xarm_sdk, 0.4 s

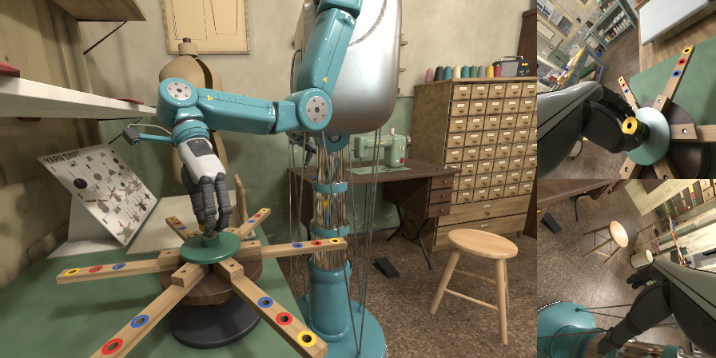R 2 -254 79, 3 28 -96, -100 -4 -4, 96, tips 15 -12 123, 21 106 124, 4 106 125. L 316 516 168, 0 1 -100, 66 -75 -1, 26, tips 15 -25 125, 24 -66 126, 7 -67 126. Base. Camera 204 900 329, 2 -97 -24, -100 -1 -5
right.set_servo_cartesian([1.7, -253.9, 79.3, -177.7, 16.3, -87.2])
right.set_gripper_position(850)
right.move_thumb(15.1, -12.0, 123.1)
right.move_index(21.2, 105.6, 124.2)
right.move_middle(4.1, 106.3, 125.3)
left.set_servo_cartesian([315.8, 516.0, 167.8, -179.6, 0.0, 41.4])
left.set_gripper_position(234)
left.move_thumb(15.2, -24.6, 124.5)
left.move_index(24.3, -65.6, 125.6)
left.move_middle(6.6, -66.5, 125.9)
base.move(0.0, 0.0, 0.0)

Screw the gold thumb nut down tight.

right.set_servo_cartesian([1.6, -254.1, 79.3, -177.7, 16.3, -87.2])
right.move_thumb(15.0, -12.0, 123.1)
left.set_servo_cartesian([315.8, 515.6, 167.8, -179.9, 0.1, -2.1])
left.set_gripper_position(82)
left.move_thumb(16.3, -38.9, 121.2)
left.move_index(22.9, -59.2, 123.7)
left.move_middle(6.1, -59.6, 123.1)
